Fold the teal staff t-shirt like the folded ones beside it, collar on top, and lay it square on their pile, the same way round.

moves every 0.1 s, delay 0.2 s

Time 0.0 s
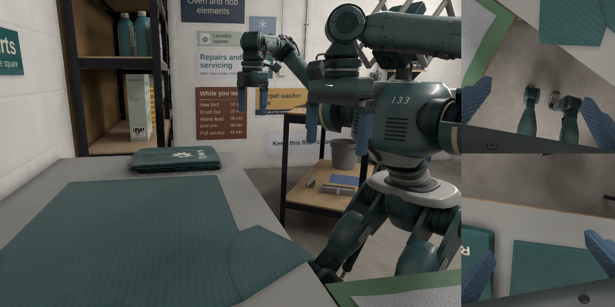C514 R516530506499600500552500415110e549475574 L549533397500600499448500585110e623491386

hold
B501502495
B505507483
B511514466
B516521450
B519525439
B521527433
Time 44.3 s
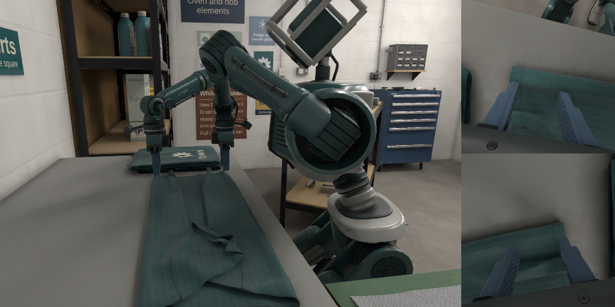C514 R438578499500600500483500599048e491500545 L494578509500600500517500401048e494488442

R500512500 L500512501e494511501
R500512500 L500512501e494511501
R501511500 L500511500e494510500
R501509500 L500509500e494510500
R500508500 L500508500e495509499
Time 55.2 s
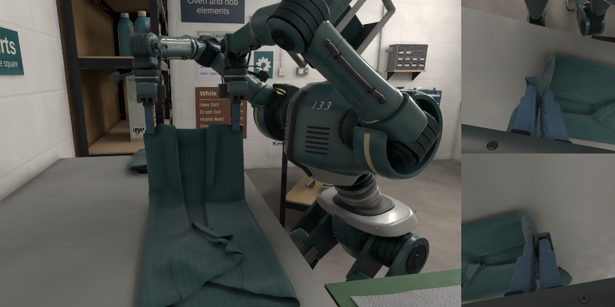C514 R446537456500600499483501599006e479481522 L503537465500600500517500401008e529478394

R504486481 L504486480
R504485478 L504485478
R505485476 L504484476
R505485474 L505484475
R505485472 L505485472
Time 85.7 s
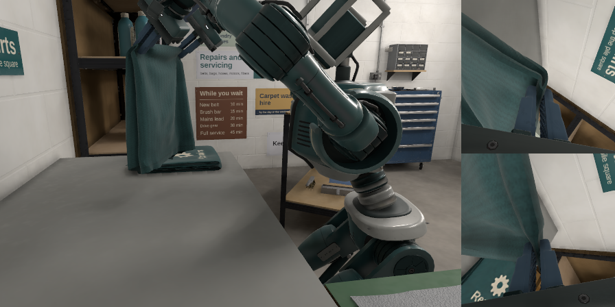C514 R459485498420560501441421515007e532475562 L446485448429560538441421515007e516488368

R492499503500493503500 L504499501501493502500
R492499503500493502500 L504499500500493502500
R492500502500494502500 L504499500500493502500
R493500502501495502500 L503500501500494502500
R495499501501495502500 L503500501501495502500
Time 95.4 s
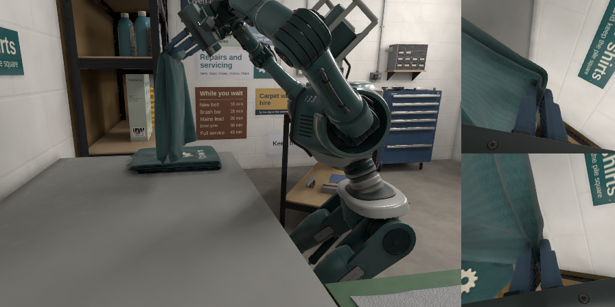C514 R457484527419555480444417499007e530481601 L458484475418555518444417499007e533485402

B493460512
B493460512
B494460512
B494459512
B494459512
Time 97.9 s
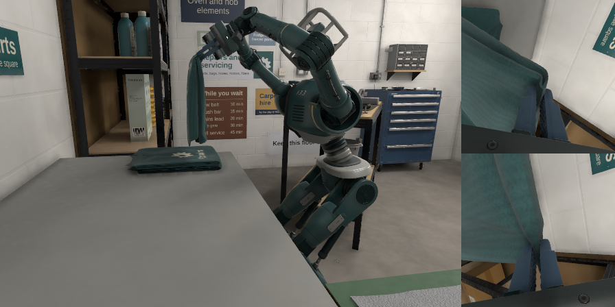C514 R462484587423555466445417489007e522481672 L471484536416555504445417489007e557485477

hold
hold
hold
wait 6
R494500499500500501500 L494500499500500501500
R488500499 L488500498
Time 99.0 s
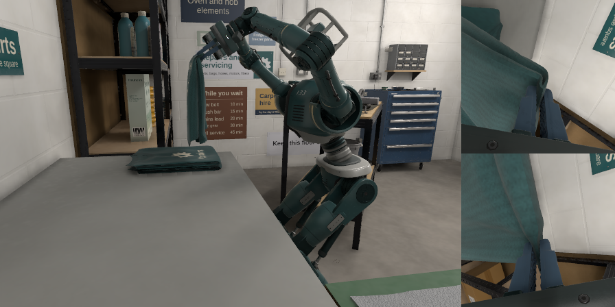C514 R462484587424555466445417489007e521481673 L472484536416555504445417489007e557485477

R484501498499499502500 L483500497500499502500
R482500497499499503500 L481500497499500503500
R479500497499500503500 L480501497499500503500
R477500495500500504500 L477501496500500504500
R475501496500500504500 L475500495500500504500
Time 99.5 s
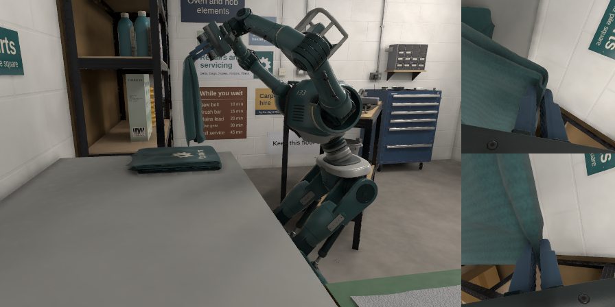C514 R454484586422552465448415490007e519483671 L464484535415552503448415490007e555486478

R474501496499500504500 L473501496499500504500
R471501496499500505500 L471501495499500505500
R470502495499500505500 L470502495500500505500
R469502494499500505500 L468501494500500506500
R468501495499500506500 L467502494499499506500
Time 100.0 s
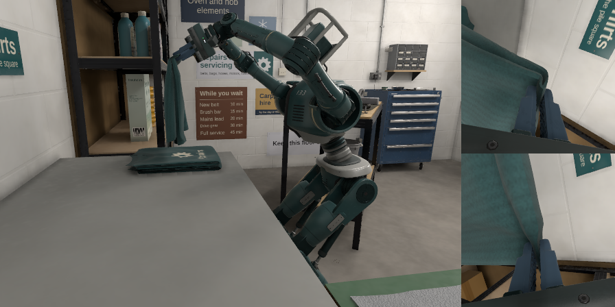C514 R440485584418546465454412491007e515485667 L450485532411546503454412491007e549488481

R467502495499499506500e492505487 L467502494499499506500e488504510
R467502495499500506500e492506486 L468502494499500506500
R467502494499500506500e490509484 L467502494499500506500
R465503494499500507500e489511482 L465503494499500507500
R463504495499500507500e490511481 L464503494499500508500
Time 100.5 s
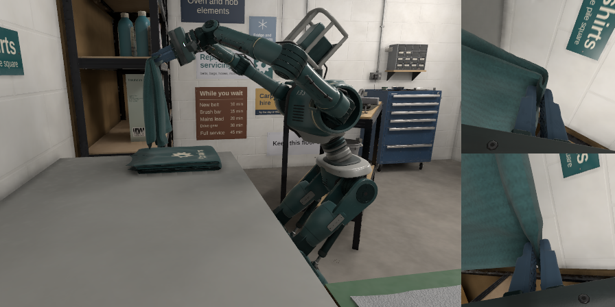C514 R420486580414536464464407493007e509490657 L430486529407536502464407493007e540492488

R464504495499500508500 L464504494499500508500
R466504494498500508500 L465504494499500507500
R468504495498500507500 L468505494499500507500
R473505495499500506500 L473505495499500506500
R479506496500500505500 L479506496499499505500
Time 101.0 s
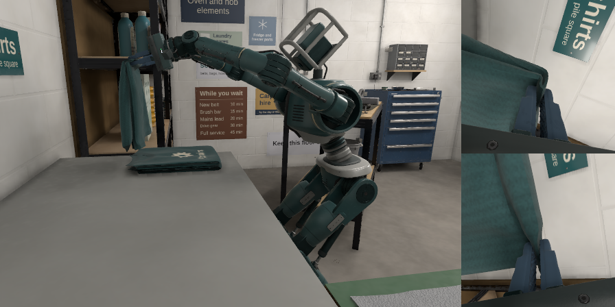C514 R403488577410525463474403495007e504495648 L413488526403526501474404495007e532497494

R485507498500500503500 L485506497
R489508499499500502500 L489508498499500502500
R492510498 L492510499500500502500
R493511499 L494512499500500502500
R495512499500500501500 L495512499
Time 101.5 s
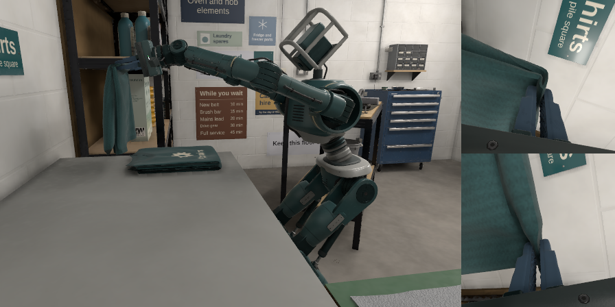C514 R393492576409520463480402496007e501501639 L403492524402520501480402496007e527502502

R496512500 L496512499
R498511500 L498511500
R499509500 L499508500
L500504499
hold
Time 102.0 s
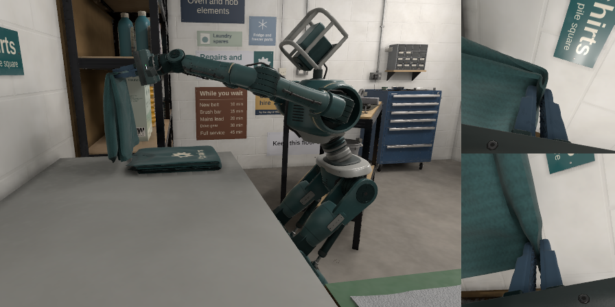C514 R391499576409519463481402496007e500504639 L401499524402519501481402496007e525505501

hold
hold
hold
hold
hold
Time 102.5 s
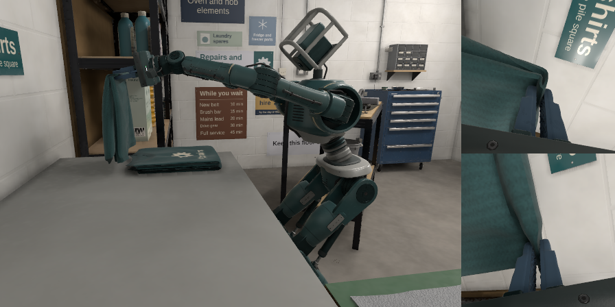C514 R391499575409519463481402496007e500505639 L401499524402519501481402496007e525506501

R500500500
hold
hold
hold
hold
hold
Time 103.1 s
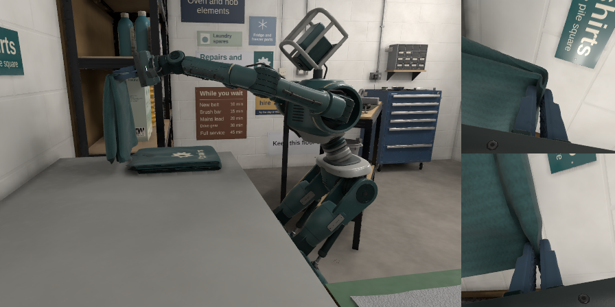C514 R391499575409519463481402496007e500505639 L401499524402519501481402496007e525506501

hold
hold
R502504501 L502504501500500500500
R505508501500500500500 L505509501500500499500
R507511502500500499500 L507512501
R509510502500500498500 L508511501500500499500
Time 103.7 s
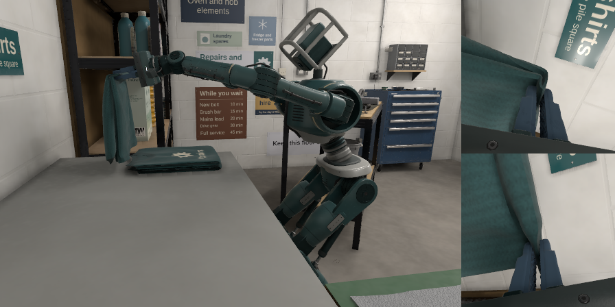C514 R392501576409519463481402496007e500505641 L402500524402519501481402496007e526506499

R510509502 L510510501500500498500
R511508502501500498500 L512509502501500498500
R514508503 L514507503501500498500
R517507503500500498500 L517507504501500498500
R519507504500500498500 L519506504500500498500
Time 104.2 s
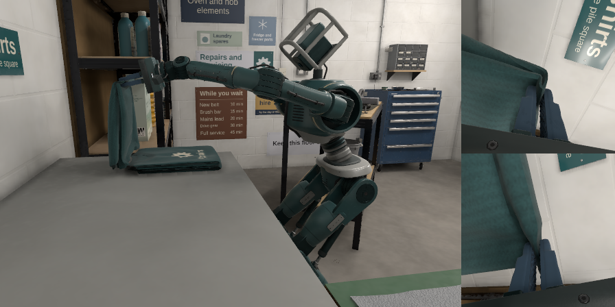C514 R396506577410522463478403496007e500505646 L406506524402522501478403496007e528507494

R520507504501500497500 L520507503500500497500
R521507503501500497500 L520508503501500497500
R520508503500500497500 L520508504501500497500e510496488
R519509504500500497500 L520509504500500497500
R519510504501500497500e505496514 L520510504500500497500
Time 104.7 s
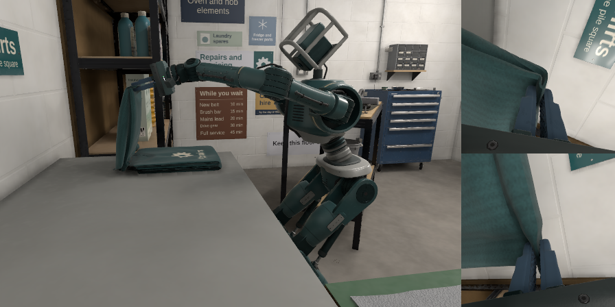C514 R408510578411527464473404495007e502504658 L417510527404527501473404494007e534506485

R520511503501500497500 L519512503501500497500
R520512503501500497500 L520512503501500497500
R520513505501500497500 L520513504501500496500
R520513505501500496500 L520513505501500496500
R520514504501500496500 L521513504501500496500
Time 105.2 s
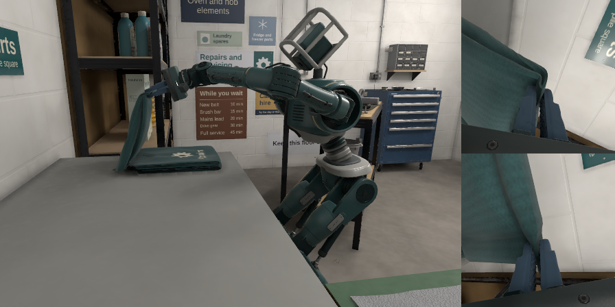C514 R417516580412532464468406494007e504503663 L427516528405532501468405494007e538506481

R521515503500500496500 L521515504501500496500
R521516504501500496500 L521516503501500496500
R521516504501500495500 L521517504501500495500
R522518504501499495500e505499509 L522518504500500495500
R522518504501500495500 L522518504501500495500e507500494
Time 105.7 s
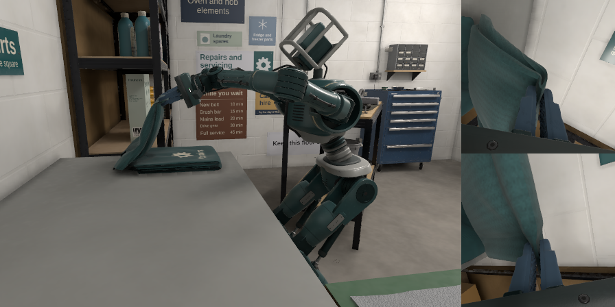C514 R428524583415539465461408493007e506504670 L438523531408538502462408492007e542507476

R522518504501500496500 L521519504501500495500
R520518504501500496500 L520518504501500495500
R512512503 L513512502
R504504501500500498500
R500500500500500499500
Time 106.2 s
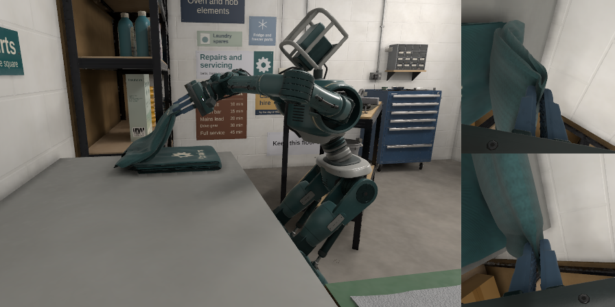C514 R440533585418546465454412491007e508505675 L449533533411546503454412491007e545509472

hold
R500500500
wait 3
L500500501500500499500
hold
hold
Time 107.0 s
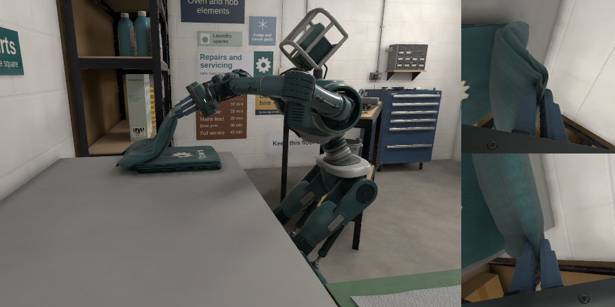C514 R441534585419547465453412491007e508506675 L451534533412547503453412491007e546509472

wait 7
R504503500500500499500 L504503500
R508507501501500498500 L508507501500500499500
R511510502501500497500 L511511502501500498500
R512512503500500497500 L512512502501500497500
R514514503500500497500 L514514502501500496500
